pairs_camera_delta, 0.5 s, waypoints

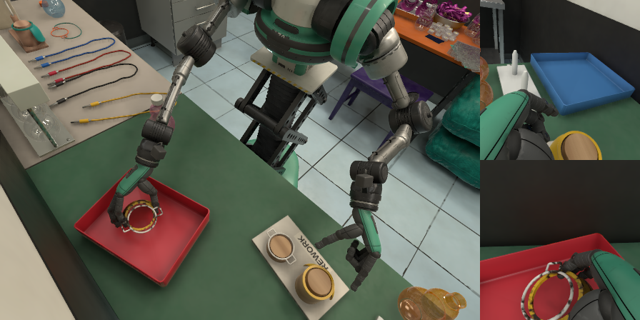R -256 145 681, 21 92 34, -89 32 -32, 70, tips 12 15 123, 22 90 124, 4 110 124, -13 110 121, -30 107 100. L 219 234 581, -67 71 21, -58 -68 45, 64, tips 15 7 124, 15 -100 126, 7 -44 75, -9 -40 66, -21 -39 60. Base. Camera 711, 10 -60 -80

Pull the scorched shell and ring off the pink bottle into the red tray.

R: position x=-1 y=+4 z=+6 rotation rx=+2.1 ry=-0.7 rz=+1.3 grip=-16 thumb thumb_x=+1 thumb_y=+7 thumb_z=-1 index index_x=+0 index_y=-7 index_z=+0 middle middle_x=+0 middle_y=+0 middle_z=+0 ring ring_x=+0 ring_y=+0 ring_z=+0 little little_x=+0 little_y=+0 little_z=+0 | L: position x=-1 y=+0 z=+0 grip=-1 thumb thumb_x=+0 thumb_y=-1 thumb_z=+0 index index_x=+0 index_y=+1 index_z=+0 middle middle_x=+0 middle_y=+0 middle_z=+0 ring ring_x=+0 ring_y=+0 ring_z=+0 little little_x=+0 little_y=+0 little_z=+0 | base forward=+0 left=+0 turn_left=+0.0
